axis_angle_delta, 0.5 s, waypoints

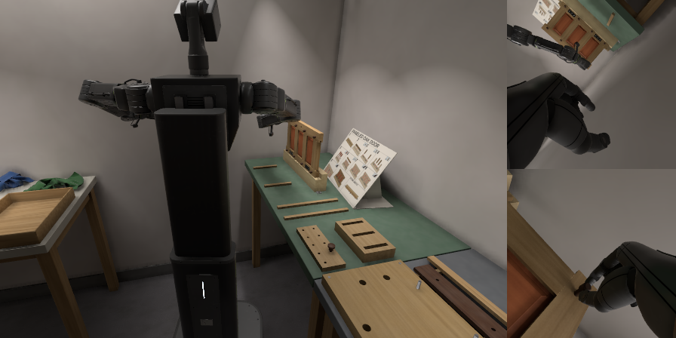R 733 -358 275, 33 -95 0, 93 32 -17, 1, tips 12 31 104, 13 51 105, 6 37 53, -9 36 47, -18 35 43. L 631 339 336, 94 -33 -1, 33 93 18, 22, tips 12 -15 104, 13 -63 105, 6 -36 62, -8 -34 55, -17 -32 50. Base. Camera -865 -192 640, 92 2 -39, 2 -100 0

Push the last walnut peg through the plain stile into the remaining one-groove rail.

right position: 0.3 -1.5 0.0; rotation: -0.07 0.07 1.00 1.4; gripper: 0.0; thumb: 0.2 1.0 -0.3; index: 0.1 -1.0 -0.3; middle: 0.0 0.0 0.0; ring: 0.0 0.0 0.0; little: 0.0 0.0 0.0
left position: 0.0 0.0 0.0; rotation: 0.10 -0.08 0.99 0.5; gripper: 2.2; thumb: 0.1 0.0 0.0; index: 0.0 0.0 0.0; middle: 0.0 0.0 0.0; ring: 0.0 0.0 0.0; little: 0.0 0.0 0.0
base: 0.0 0.0 0.1
